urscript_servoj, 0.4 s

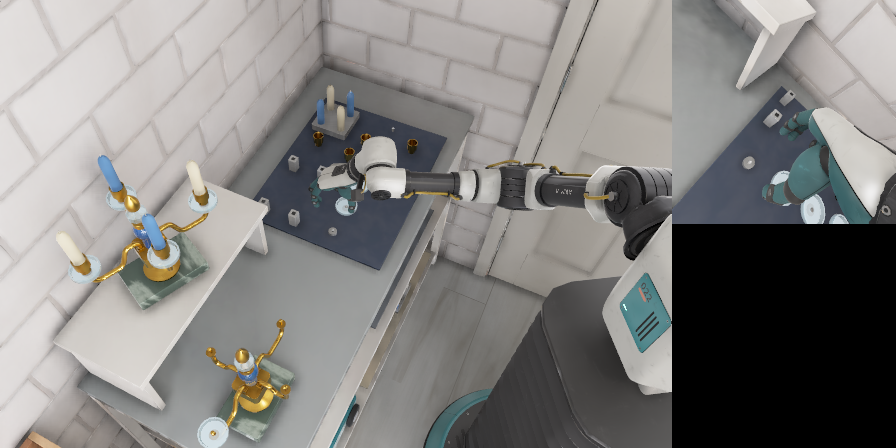R joints 12 42 84 28 -64 23, 485 -536 109, -1 2 -100, 91 -42 -2, 72, tips 15 3 124, 24 90 125, 6 90 125, -10 40 66, -21 39 60. Torso joints 458. Base. Camera 574 339 1272, -6 -57 -82, -99 12 -1
servoj([0.2116, 0.7354, 1.4650, 0.4941, -1.1145, 0.4094])
rq_move(65)
set_thumb([0.015, 0.003, 0.124])
set_index([0.024, 0.090, 0.125])
set_middle([0.006, 0.090, 0.125])
set_ring([-0.010, 0.040, 0.066])
set_little([-0.021, 0.039, 0.060])
set_torso([0.458])
set_base([0.000, 0.000, 0.0000])

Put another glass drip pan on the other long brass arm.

servoj([0.0896, 0.8365, 1.3756, 0.5867, -0.9250, 0.4040])
rq_move(63)
set_index([0.024, 0.091, 0.125])
set_base([0.000, 0.000, -0.0002])
